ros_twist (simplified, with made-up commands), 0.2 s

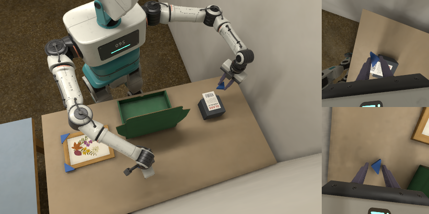R 618 -174 876, 0 0 -100, -98 19 0, 53. L 509 436 998, 0 0 -100, 99 14 0, 32. Base. Camera 715 -265 1959, -27 31 -91, 57 81 10

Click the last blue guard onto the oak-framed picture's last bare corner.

right_twist: {linear: {x: 0.000, y: 0.000, z: 0.000}, angular: {x: 0.00, y: 0.00, z: 0.00}}
right_gripper: {position: 0.020}
left_twist: {linear: {x: 0.000, y: 0.000, z: 0.000}, angular: {x: 0.00, y: 0.00, z: 0.00}}
left_gripper: {position: 0.020}
cmd_vel: {linear: {x: 0.000, y: 0.000}, angular: {z: 0.00}}
